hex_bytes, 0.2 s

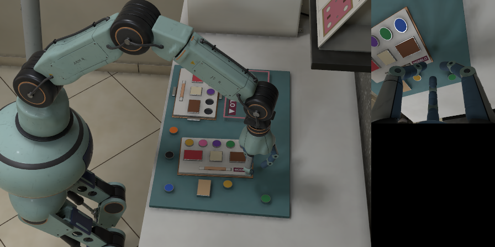R 151 1335 1022, -1 100 0, 53 0 -85, 31, tips 0 -23 146, 20 12 146, -21 12 146. Base. Camera 1408, -2 75 66, 100 3 0

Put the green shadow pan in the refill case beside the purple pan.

789A0180880B81B7FEC80800800800800800800800800800800800800
